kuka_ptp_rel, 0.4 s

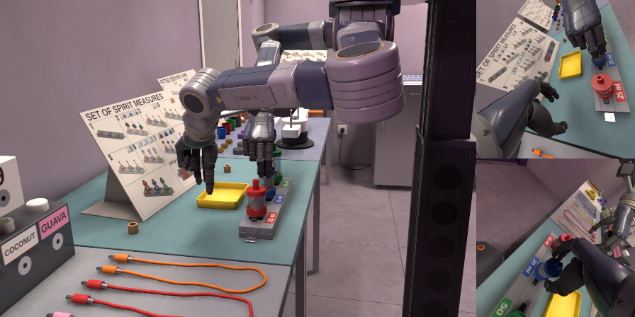R joints 18 84 -111 108 78 -36 -2, 299 79 108, 1 -1 -100, -10 100 -1, 52, tips 15 13 124, 24 80 126, 6 80 125, -10 41 66, -22 40 59. L joints 86 79 -101 107 102 -55 -47, 393 269 132, 0 0 -100, -50 87 0, 52, tips 15 -13 124, 23 -80 125, 6 -80 125, -10 -41 66, -22 -39 59. Torso joints 657. Base. Camera 98 1115 447, 24 -93 -28, -97 -24 -4

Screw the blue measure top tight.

R: PTP_REL {A1 -4.46, A2 -7.53, A3 10.13, A4 -14.31, A5 25.23, A6 -21.91, A7 -51.47}
R: GRIP(51.5)
R: SET_little({little_x 1.0, little_y -1.0, little_z 0.8})
L: PTP_REL {A1 0.06, A2 -0.07, A3 -0.05, A4 -0.07, A5 0.01, A6 0.00, A7 -0.14}
L: GRIP(51.9)
